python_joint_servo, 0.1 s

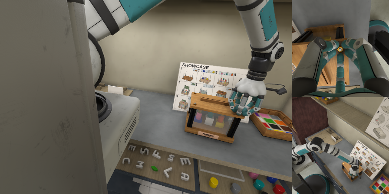R joints 50 47 80 0 53 -165, 465 -486 181, -1 0 -100, -43 90 0, 22, tips 0 -19 146, 18 -6 146, 11 15 147, -11 15 146, -18 -6 147. Torso joints 824. Base. Camera -133 -192 486, 86 20 -46, 25 -97 6
arm.servo_j([0.874, 0.817, 1.396, -0.006, 0.930, -2.887])
arm.gripper.move(0.022)
arm.move_thumb(0.000, -0.019, 0.146)
arm.move_index(0.018, -0.006, 0.146)
arm.move_middle(0.011, 0.015, 0.147)
arm.move_ring(-0.011, 0.015, 0.146)
arm.move_little(-0.018, -0.006, 0.147)
torso.move(0.824)
base.move(0.000, 0.000, 0.000)

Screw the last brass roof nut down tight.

arm.servo_j([0.876, 0.817, 1.395, -0.006, 0.930, -2.936])
arm.move_thumb(0.000, -0.018, 0.147)
arm.move_index(0.017, -0.006, 0.146)
arm.move_middle(0.011, 0.015, 0.146)
arm.move_little(-0.018, -0.006, 0.146)
